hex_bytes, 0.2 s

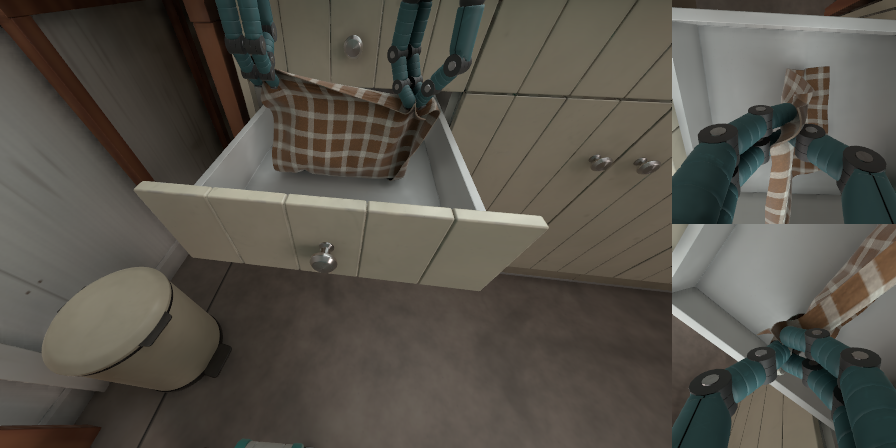R 106 103 310, 1 100 -1, -62 1 78, 0, tips 0 -3 146, 12 5 147, -12 4 147. L -96 92 347, 0 100 0, 13 0 99, 0, tips 0 5 144, 12 1 146, -12 -1 147. Base. Head 7 49. Camera 896, 0 75 66, 100 0 0

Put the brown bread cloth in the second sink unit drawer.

7FE80F8077F580579BFFF8008008008008008008008008008018087FE800800800FFF800800800800800800800800800800800800800800
